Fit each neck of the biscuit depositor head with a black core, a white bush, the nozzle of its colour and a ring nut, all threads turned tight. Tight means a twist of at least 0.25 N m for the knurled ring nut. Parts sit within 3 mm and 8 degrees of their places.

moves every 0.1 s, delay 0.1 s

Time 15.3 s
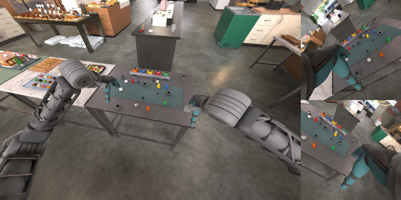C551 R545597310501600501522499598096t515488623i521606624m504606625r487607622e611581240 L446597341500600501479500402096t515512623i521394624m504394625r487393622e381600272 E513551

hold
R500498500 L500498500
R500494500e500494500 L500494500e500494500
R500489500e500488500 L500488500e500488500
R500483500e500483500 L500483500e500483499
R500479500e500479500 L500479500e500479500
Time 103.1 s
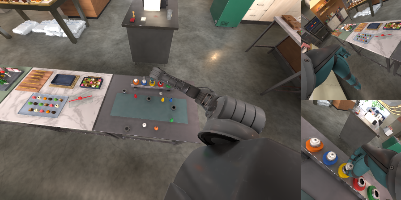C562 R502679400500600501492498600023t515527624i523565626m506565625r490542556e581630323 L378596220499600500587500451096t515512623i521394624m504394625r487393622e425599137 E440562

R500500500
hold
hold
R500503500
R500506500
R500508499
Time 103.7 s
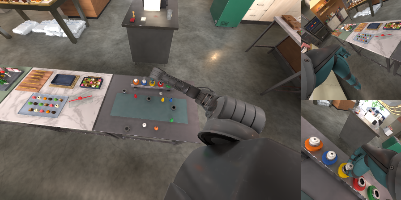C562 R502680400500600502493498600023t515527624i523565626m506565625r490542556e581630323 L378596220499600500587500451096t515512623i521394624m504394625r487393622e425599137 E440562

R500507499
R500506500
R500504501
R500503500
hold
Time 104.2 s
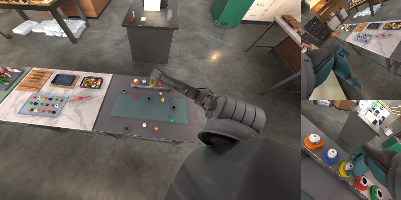C562 R502683400500600502493498600023t515527624i523565626m506565625r490542556e580631322 L378596220499600500587500451096t515512623i521394624m504394625r487393622e425599137 E440562

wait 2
Rt500506499i500497499m500497499
Rt500499500i500499500m500499500
Rt500498500i500502500m500502500
Rt500496500i500505500m500504500
R500500500t500492500i500510500m500510500r500499502
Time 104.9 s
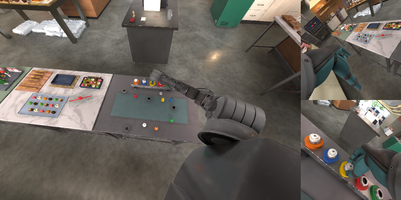C562 R502684400500600502493498600025t515525625i524566626m506566626r490542556e580631322 L378596220499600500587500451096t515512623i521394624m504394625r488393622e425599137 E440562

Ri500509500r500499505
Rt500496500i500505500r500498506
Rm500501500r500499506
Rr500499505
Rr500500504
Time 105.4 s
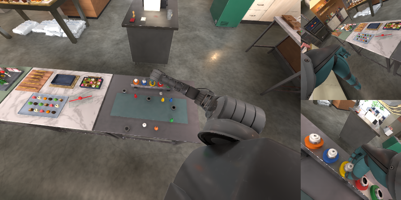C562 R502684400500600502493498600042t515519625i524575626m506575626r490540562e580631322 L378596220499600500587500451096t515512623i521394624m504394625r487393622e425599137 E440562

R500499500i500499500
hold
R500496500
R500490499e503495504
R498484492500498500500
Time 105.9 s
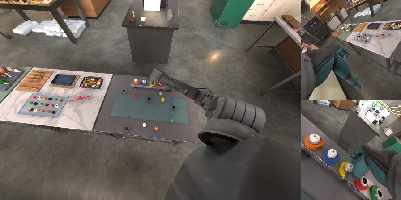C562 R502683400500600502493498600041t515519625i524575626m506575626r490540566e581630322 L378596220499600500587500451096t515512623i521394624m504394625r487393622e425599137 E440562

R496479481500495500500
R495483467499492500500
R493493454499489500500
R491502447500487500500
R490506445500486500500e519500487
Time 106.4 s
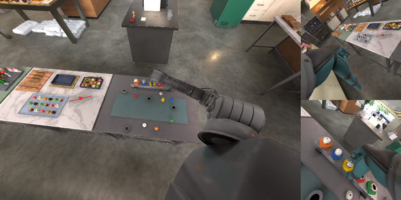C562 R500675387500600501481499598041t515519625i524575626m506575626r490540566e588629320 L378596220499600500587500451096t515512623i521394624m504394625r488393622e425599137 E440562

R490508446499486500500e516499489
R491509447499487500500e514500488
R491510446500487500500
R491512445500486500500
R490513446499486500500
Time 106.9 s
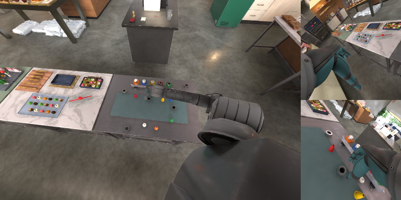C562 R495680357500600502457498590041t515519625i524575626m506575626r490540566e596629313 L378596220499600500587500451096t515512623i521394624m504394625r488393622e425599137 E440562

R490514447499487500500
R491515447500487500500e503504489
R491516447500487500500e502504490
R491516448500487500500
R490517448499487500500
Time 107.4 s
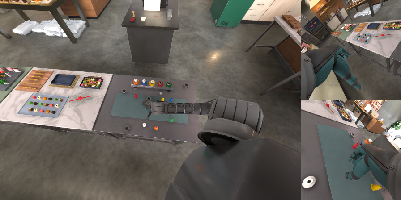C562 R491688328500600502436499577041t515519625i524575626m506575626r490540566e598631306 L378596220499600500587500451096t515512623i521394624m504394625r488393622e425599137 E440562

R492517452499488500500
R493516460500490500500
R495516472500493500500
R497516485499496501500
R499514494
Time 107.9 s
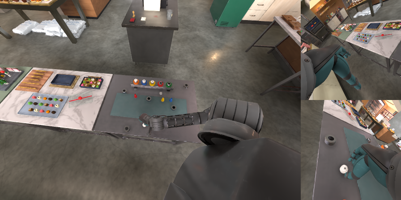C562 R487697305500600502422499563041t515519625i524575626m506575626r490540566e597636299 L378596220499600500587500451096t515512623i521394624m504394625r487393622e425599137 E440562

R500510498
R500506499500500500500
hold
hold
R500500501
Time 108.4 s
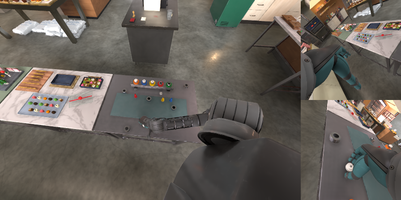C562 R487702303499600501421499562041t515519625i524575626m506575626r490540566e596637297 L378596220499600500587500451096t515512623i521394624m504394625r488393622e425599137 E440562

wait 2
Rt500506500i500494500m501495500
hold
Ri500494500m500494500
Rt500505500i500494500m500494500
Rt500505500i500494500m500494500
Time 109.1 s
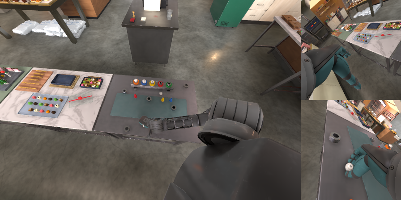C562 R487702303499600501421499562029t515524625i524568626m506569626r490540566e596637297 L378596220499600500587500451096t515512623i521394624m504394625r487393622e425599137 E440562

Rt500505500i500494500m500494500
Rt500502499i500498499m500499499
Rt501507498i500497499m500498499r500500499
Rt501512497i499496498m500496498r500500497
Rt501513497i499494498m500495498
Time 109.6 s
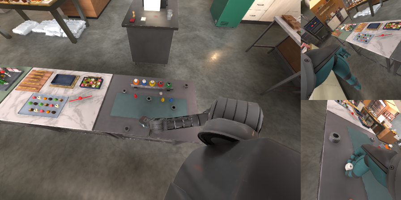C562 R487702303499600501421499562024t515526624i524565626m506566626r490540565e596637297 L378596220499600500587500451096t515512623i521394624m504394625r487393622e425599137 E440562

R500499500m499494498r500500497
R500494501i499493498r500500497
R501489504500501500500t501512497
R505484513500505500500r500500497e504495507
R510482524500509500500e507493508
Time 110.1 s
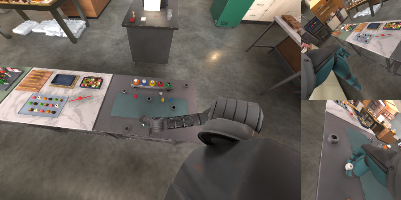C562 R487698305499600501422499563022t515527624i524564625m506565625r490540561e597636298 L378596220499600500587500451096t515512623i521394624m504394625r487393622e425599137 E440562

R514482536500514500500r500501497e508492506
R517484544500517500500e508492505
R518485548500518500500e507493504
R519486548500518499500r500501498e505495504
R518486548500519499500e502497503
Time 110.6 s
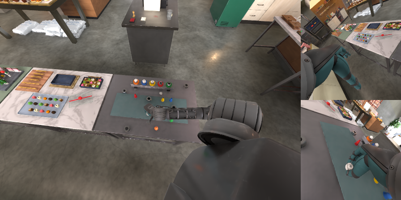C562 R495689326499600501443499582022t515527624i524564625m506565625r490541557e601632301 L378596220499600500587500451096t515512623i521394624m504394625r487393622e425599137 E440562

R518487548501519500500e500498503
R518488548501519500500r499501499e498500503
R519490549501519499500e496502504
R519491549500519500500e493503505
R518491549500519500500e491503507
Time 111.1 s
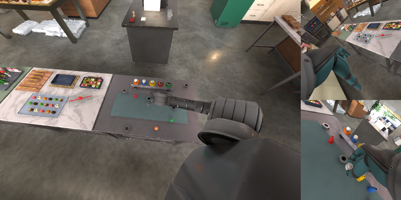C562 R505683352500600501475499597022t515527624i524564625m506565625r489543555e601631303 L378596220499600500587500451096t515512623i521394624m504394625r487393622e425599137 E440562

R519492549501519499500e488504509
R518493549501518499500e486504510
R518494549500518500500e484504512
R518495548500519500500e483503514
R517497546501518500500e482502515
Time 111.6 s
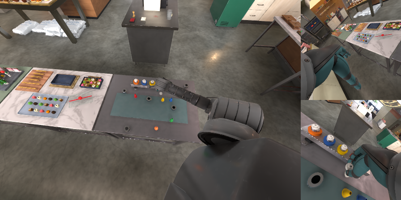C562 R514678379500600500510500599022t515527624i524564625m506565625r489543555e594633308 L378596220499600500587500451096t515512623i521394624m504394625r487393622e425599137 E440562

R516498542501516500500e482501514
R513501532501512499500e485500511
R508503522500509499500e488500508
R505505513500505500500
R502504507501503500500
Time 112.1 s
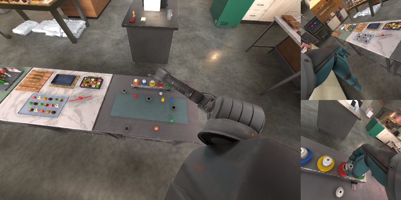C562 R521679397500600500534500594022t515527624i524564625m506565625r489543555e585634315 L378596220499600500587500451096t515512623i521394624m504394625r487393622e425599137 E440562

R501502502
hold
R500500500
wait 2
R500503500
R500505499
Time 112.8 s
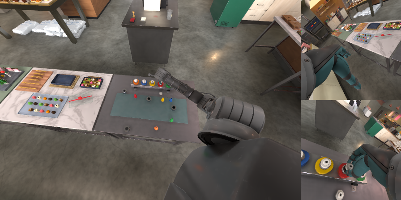C562 R522679398500600501535499594022t515527624i524564625m506565625r489543555e584634315 L378596220499600500587500451096t515512623i521394624m504394625r487393622e425599137 E440562

R500507499
R500508500
R500507500
R500505500
hold
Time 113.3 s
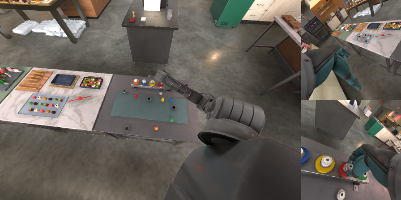C562 R522683398500600501535499594022t515527624i524564625m506565625r489543555e584635315 L378596220499600500587500451096t515512623i521394624m504394625r487393622e425599137 E440562

Rt500512497m501494498
hold
hold
Rt500506499i499497500m500497499
Rt501500500i499500500m499500500
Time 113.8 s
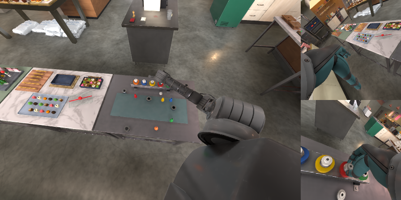C562 R522684398500600502535498594023t515527624i524564625m507565626r489543555e584635314 L378596220499600500587500451096t515512623i521394624m504394625r487393622e425599137 E440562

Rt500498500i500502500m499502500
Rt500496500i500504500m499504500
Rt500492500i500510500m500509500r500499503
Rr501498506
Rt500496500i500505500r501498508
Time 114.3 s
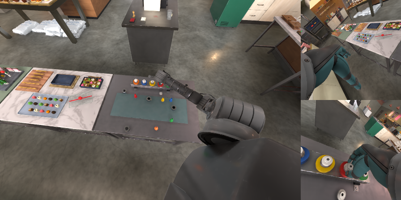C562 R522684398500600502535499594032t515523625i524569626m506570626r489543556e584635314 L378596220499600500587500451096t515512623i521394624m504394625r487393622e425599137 E440562

hold
Rr500499505
hold
Rr500500502
R500499500
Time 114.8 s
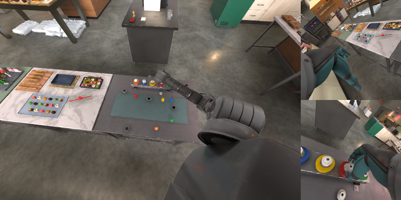C562 R522684398500600502535499594041t515519625i524574626m506575626r490540565e584635314 L378596220499600500587500451096t515512623i521394624m504394625r487393622e425599137 E440562

R500495500500499500500
R500490500500497500500
R500487498500489500500
R501486495499478500500
R502487492499470500500e535480500
